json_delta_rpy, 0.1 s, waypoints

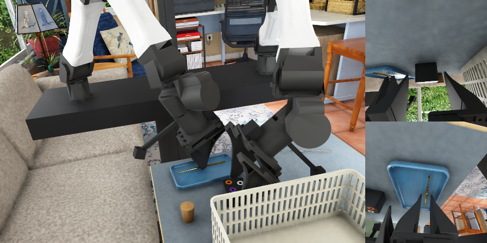R 370 -14 768, -2 48 -88, -100 -8 -2, 19. L 488 38 779, -10 -74 -66, 99 -13 0, 75. Camera 907 -135 1163, -88 14 -46, 20 98 -8

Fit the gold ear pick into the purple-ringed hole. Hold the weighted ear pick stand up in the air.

{"right": {"position": {"x": 0.0, "y": 0.1, "z": 0.0}, "rotation": {"roll": 0.2, "pitch": 0.1, "yaw": 0.3}}, "left": {"position": {"x": 0.0, "y": 0.2, "z": 0.0}}}
